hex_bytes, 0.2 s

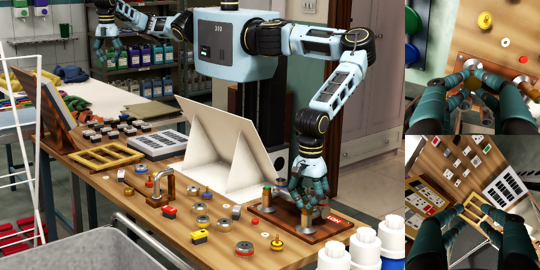R -361 329 1989, 0 100 0, 99 0 -16, 27, tips 19 -22 131, 19 22 131, -19 22 131, -19 -22 131. L 272 590 1245, 0 100 0, -81 1 59, 4, tips 20 10 129, 19 -10 129, -19 -10 130, -19 12 130. Base. Camera 684, 0 31 95, 100 1 0

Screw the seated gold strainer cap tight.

800800800800800800C178008008008008008008008008008008008008008008007FF803AA8FFF800800800800800800800800800800800800800800800
